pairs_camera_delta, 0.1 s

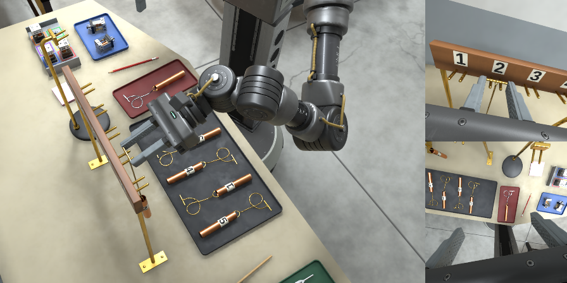R -194 -310 875, -4 52 85, -81 -52 28, 110. L -154 20 810, -82 58 2, -52 -74 43, 34. Base. Camera 1080, 4 -52 -85

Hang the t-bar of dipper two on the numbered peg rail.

R: position x=+0 y=+0 z=+0 | L: position x=-7 y=+6 z=+2 rotation rx=-0.1 ry=-0.2 rz=+0.0 grip=-10 | base forward=+0 left=+0 turn_left=+0.0
